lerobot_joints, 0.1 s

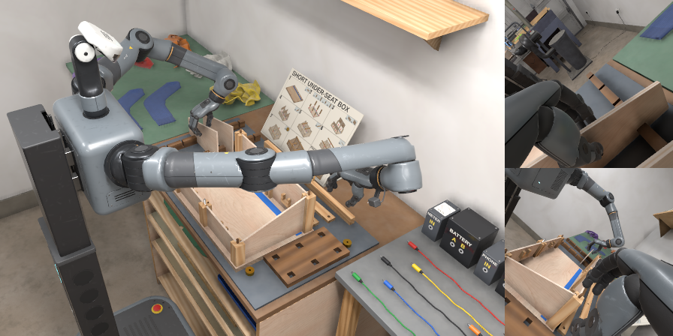R joints 87 70 -92 33 161 -115 -107, 545 -447 301, -5 31 -95, -17 93 31, 46, tips 17 16 123, 26 78 125, 6 78 125, -13 40 66. L joints 88 60 -113 71 -58 96 10, 496 289 112, 0 0 -100, 99 -13 0, 22, tips 17 -27 123, 25 -66 124, 6 -66 124, -14 -66 121. Torso joints 708. Base. Camera -204 -1165 1196, 42 66 -62, 84 -54 1
{"right_j1.pos": 86.9, "right_j2.pos": 70.0, "right_j3.pos": -92.1, "right_j4.pos": 33.3, "right_j5.pos": 161.0, "right_j6.pos": -115.0, "right_j7.pos": -107.0, "right_grip.pos": 48, "right_thumb_x.pos": 17.2, "right_thumb_y.pos": 15.7, "right_thumb_z.pos": 123.3, "right_index_x.pos": 26.4, "right_index_y.pos": 77.8, "right_index_z.pos": 124.9, "right_middle_x.pos": 5.6, "right_middle_y.pos": 78.1, "right_middle_z.pos": 124.8, "right_ring_x.pos": -13.1, "right_ring_y.pos": 40.3, "right_ring_z.pos": 66.5, "left_j1.pos": 87.9, "left_j2.pos": 59.6, "left_j3.pos": -113.2, "left_j4.pos": 70.8, "left_j5.pos": -58.3, "left_j6.pos": 96.1, "left_j7.pos": 9.7, "left_grip.pos": 23, "left_thumb_x.pos": 16.7, "left_thumb_y.pos": -26.9, "left_thumb_z.pos": 123.4, "left_index_x.pos": 25.3, "left_index_y.pos": -66.2, "left_index_z.pos": 124.2, "left_middle_x.pos": 5.6, "left_middle_y.pos": -65.6, "left_middle_z.pos": 124.4, "left_ring_x.pos": -14.3, "left_ring_y.pos": -66.0, "left_ring_z.pos": 120.5, "t1.pos": 707.6, "forward.pos": 0.0, "left.pos": 0.0, "turn_left.pos": 0.0}

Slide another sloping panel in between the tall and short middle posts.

{"right_j1.pos": 86.9, "right_j2.pos": 69.9, "right_j3.pos": -92.1, "right_j4.pos": 33.2, "right_j5.pos": 161.0, "right_j6.pos": -115.0, "right_j7.pos": -107.0, "right_grip.pos": 48, "right_thumb_x.pos": 17.1, "right_thumb_y.pos": 15.9, "right_thumb_z.pos": 123.3, "right_index_x.pos": 26.6, "right_index_y.pos": 77.8, "right_index_z.pos": 124.9, "right_middle_x.pos": 5.6, "right_middle_y.pos": 77.6, "right_middle_z.pos": 124.8, "right_ring_x.pos": -13.2, "right_ring_y.pos": 40.3, "right_ring_z.pos": 66.6, "left_j1.pos": 87.9, "left_j2.pos": 59.6, "left_j3.pos": -113.2, "left_j4.pos": 70.8, "left_j5.pos": -58.3, "left_j6.pos": 96.1, "left_j7.pos": 9.7, "left_grip.pos": 15, "left_thumb_x.pos": 16.6, "left_thumb_y.pos": -31.1, "left_thumb_z.pos": 123.4, "left_index_x.pos": 25.3, "left_index_y.pos": -63.6, "left_index_z.pos": 124.2, "left_middle_x.pos": 5.6, "left_middle_y.pos": -61.7, "left_middle_z.pos": 124.2, "left_ring_x.pos": -14.4, "left_ring_y.pos": -62.8, "left_ring_z.pos": 120.5, "t1.pos": 707.6, "forward.pos": 0.0, "left.pos": 0.0, "turn_left.pos": 0.0}
